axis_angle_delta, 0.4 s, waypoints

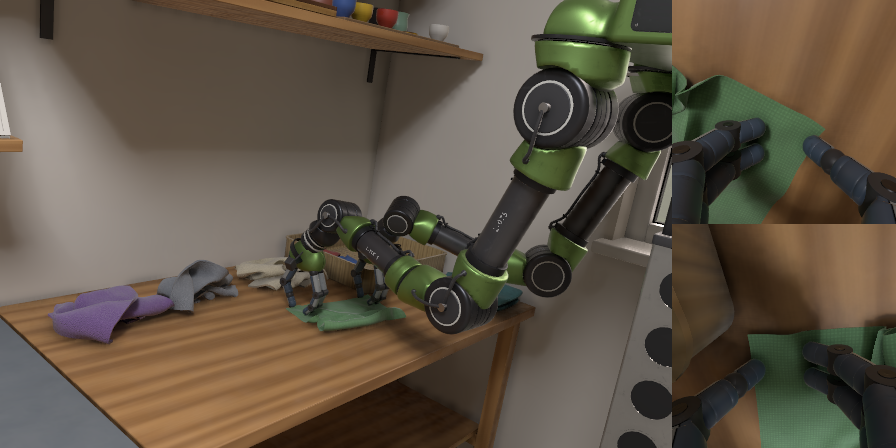R 563 -1 19, 0 0 -100, -99 13 0, 30, tips 0 -24 146, 12 23 147, -12 23 147. L 604 192 19, 0 0 -100, 99 17 0, 30, tips 0 24 145, 12 -23 147, -12 -23 147. Base. Camera -283 1156 533, 63 -74 -23, -74 -66 13

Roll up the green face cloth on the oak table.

right position: -0.1 0.0 -0.6; gripper: 2.2; thumb: 0.0 0.6 -0.2; index: 0.0 -0.5 -0.1; middle: 0.0 -0.5 -0.1
left position: -0.1 -0.1 -0.7; gripper: 2.2; thumb: 0.0 -0.5 -0.2; index: 0.0 0.5 -0.2; middle: 0.0 0.5 -0.2
base: 0.0 0.0 0.0
